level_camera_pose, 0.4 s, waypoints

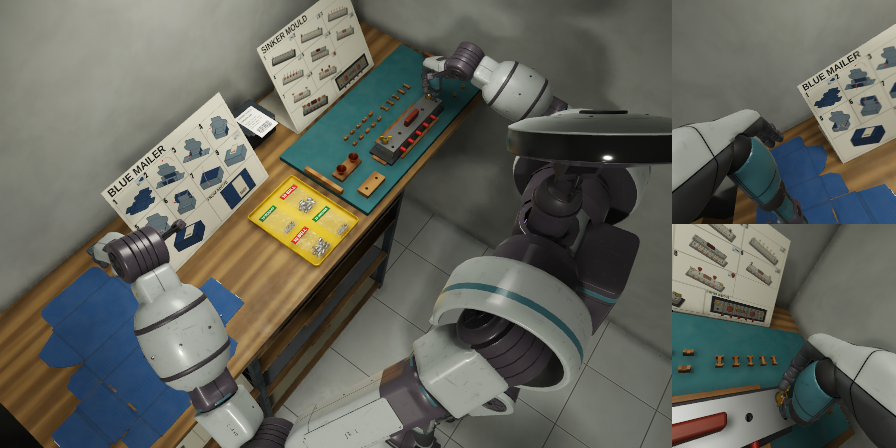R 338 1253 1309, -2 100 1, -26 -1 97, 3, tips 12 41 152, 25 73 154, 9 55 81. L -411 1079 554, 0 100 0, 86 0 -52, 119, tips 21 13 152, 30 -130 154, 6 -130 154. Base. Camera 1342, 3 84 54, 100 -3 0
R585813577498600501474499597003t500500500i500500500m500500500 L397770388500600500586500448119t500500500i500500500m500500500 B500500500

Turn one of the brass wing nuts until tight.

R585814577499600501472499596000t510503501i499501500m500500506 L398769388500600500586500448119
